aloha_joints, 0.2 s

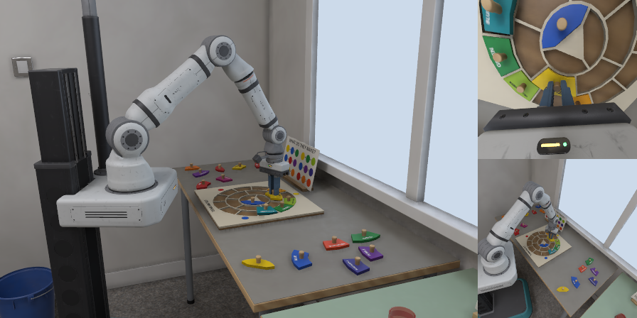R joints -30 46 104 -1 31 -17, 519 268 37, -1 -1 -100, -74 68 0, 13. Torso joints 483. Base. Camera 482 -1238 575, -6 96 -26, 100 6 -2
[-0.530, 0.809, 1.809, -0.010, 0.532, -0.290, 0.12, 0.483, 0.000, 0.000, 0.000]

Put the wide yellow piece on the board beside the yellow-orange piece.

[-0.530, 0.818, 1.807, -0.010, 0.525, -0.290, 0.00, 0.483, 0.000, 0.000, 0.000]
